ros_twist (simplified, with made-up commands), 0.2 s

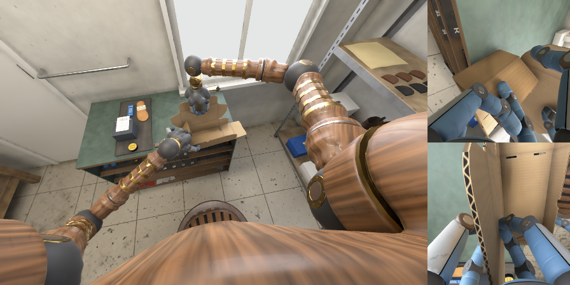R 693 -62 180, 0 0 -100, -71 71 0, 5, tips 0 -14 178, 11 0 177, 1 11 177, -10 -3 177. L 578 52 108, 63 -17 -76, 63 68 37, 158, tips 0 83 179, -26 0 114, -2 -95 179, -6 3 177. Base. Camera 100 -14 841, 48 -11 -87, -22 -98 0

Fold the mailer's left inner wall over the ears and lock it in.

right_twist: {linear: {x: -0.005, y: 0.001, z: 0.001}, angular: {x: 0.00, y: 0.00, z: 0.00}}
right_gripper: {position: 0.000}
right_thumb: {thumb_x: 0.000, thumb_y: 0.000, thumb_z: 0.000}
right_index: {index_x: 0.000, index_y: 0.000, index_z: 0.000}
right_middle: {middle_x: -0.010, middle_y: -0.005, middle_z: -0.005}
right_ring: {ring_x: -0.006, ring_y: -0.002, ring_z: 0.000}
left_twist: {linear: {x: 0.011, y: -0.057, z: -0.035}, angular: {x: 0.23, y: 0.61, z: 0.12}}
left_gripper: {position: 0.157}
left_thumb: {thumb_x: 0.000, thumb_y: 0.000, thumb_z: 0.000}
left_index: {index_x: 0.000, index_y: 0.000, index_z: 0.000}
left_middle: {middle_x: 0.026, middle_y: -0.045, middle_z: -0.002}
left_ring: {ring_x: 0.022, ring_y: 0.019, ring_z: -0.014}
cmd_vel: {linear: {x: 0.000, y: 0.000}, angular: {z: 0.00}}
